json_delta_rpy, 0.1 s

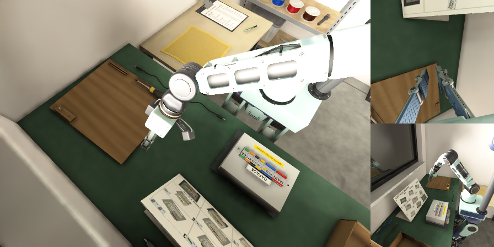R 527 -227 197, 41 -19 -89, 90 23 37, 22. Base. Camera 614 -38 755, -36 -23 -91, -64 77 6

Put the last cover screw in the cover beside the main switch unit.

{"arm": {"position": {"x": 12.8, "y": -24.4, "z": 1.2}, "rotation": {"roll": -1.9, "pitch": 0.1, "yaw": 1.9}}}
